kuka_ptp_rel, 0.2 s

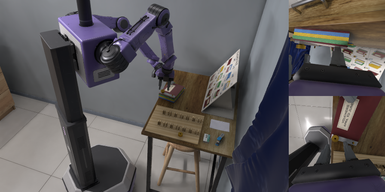R joints 122 -10 12 99 5 -27 151, 461 -106 99, -4 7 -100, 80 -60 -7, 42. L joints 83 0 23 54 79 -49 -128, 578 -40 56, 17 -86 -48, 98 18 1, 0. Torso joints 812. Base. Camera -339 -1093 992, 44 66 -61, 84 -54 1

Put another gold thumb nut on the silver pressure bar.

R: PTP_REL {A1 -2.37, A2 12.63, A3 2.28, A4 0.35, A5 -4.89, A6 -5.37, A7 -14.76}
R: GRIP(42.9)
L: PTP_REL {A1 0.08, A2 0.15, A3 0.05, A4 0.20, A5 0.04, A6 -0.04, A7 -0.16}
